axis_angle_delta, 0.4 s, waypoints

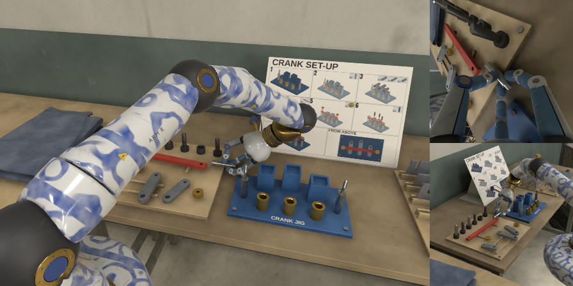R 579 -144 14, 3 70 -71, -4 -71 -71, 15, tips 0 -15 146, 13 8 146, -14 8 146. Base. Camera -106 -269 537, 81 20 -54, 24 -97 0

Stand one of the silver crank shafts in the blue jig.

position: 0.0 0.0 0.5; rotation: -1.00 0.05 0.01 0.1; gripper: 0.0; thumb: 0.0 0.5 -0.2; index: -0.8 -0.4 -0.4; middle: 0.9 -0.5 -0.4
base: 0.0 0.0 0.0
